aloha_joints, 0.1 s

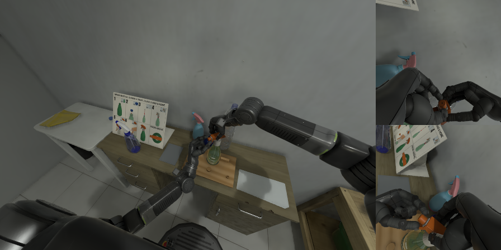R joints 82 25 -84 93 72 -60 24, 494 19 240, -8 1 -100, 68 73 -5, 17, tips 15 31 124, 19 63 125, 4 62 125, -13 59 121, -28 60 109. L joints 2 11 -34 91 46 38 67, 469 51 226, 53 -68 51, -77 -64 -5, 8, tips 14 -29 124, 16 -61 125, 7 -44 64, -10 -41 58, -22 -40 52. Torso joints 342. Base. Head 17 43. Camera 76 25 689, 69 22 -69, 30 -95 0
[0.039, 0.191, -0.598, 1.584, 0.806, 0.662, 1.164, 0.08, 0.014, -0.029, 0.124, 0.016, -0.061, 0.125, 0.007, -0.044, 0.064, -0.010, -0.041, 0.058, -0.022, -0.040, 0.052, 1.426, 0.428, -1.463, 1.622, 1.258, -1.046, 0.421, 0.17, 0.015, 0.031, 0.124, 0.019, 0.063, 0.125, 0.004, 0.062, 0.125, -0.013, 0.059, 0.121, -0.028, 0.060, 0.109, 0.342, 0.000, 0.000, 0.000, 0.302, 0.749]

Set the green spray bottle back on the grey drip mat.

[0.000, 0.235, -0.585, 1.634, 0.812, 0.664, 1.176, 0.23, 0.015, -0.018, 0.124, 0.015, -0.074, 0.125, 0.007, -0.041, 0.068, -0.010, -0.041, 0.062, -0.022, -0.040, 0.055, 1.429, 0.425, -1.462, 1.621, 1.261, -1.051, 0.423, 0.02, 0.018, 0.067, 0.107, 0.020, 0.044, 0.118, 0.004, 0.052, 0.120, -0.012, 0.055, 0.120, -0.028, 0.060, 0.109, 0.342, 0.000, 0.000, 0.000, 0.302, 0.749]
